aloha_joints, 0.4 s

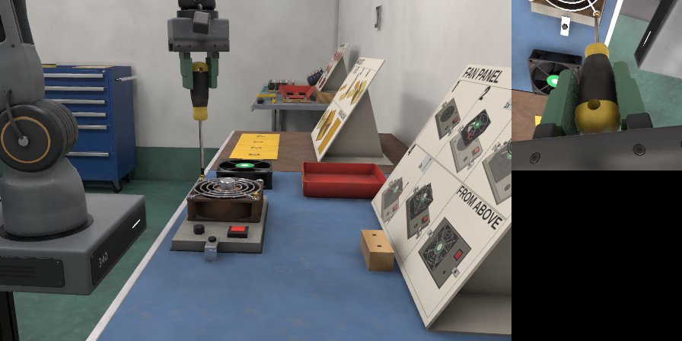R joints -11 -17 119 1 78 76, 334 56 233, 0 1 -100, -90 -43 -1, 31. Torso joints 399. Base. Camera 503 -768 288, -8 97 -25, 100 9 1
[-0.192, -0.301, 2.071, 0.014, 1.367, 1.318, 0.33, 0.399, 0.000, 0.000, 0.000]

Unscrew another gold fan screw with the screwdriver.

[-0.187, -0.287, 2.067, 0.016, 1.372, 0.841, 0.23, 0.398, 0.000, 0.000, 0.000]
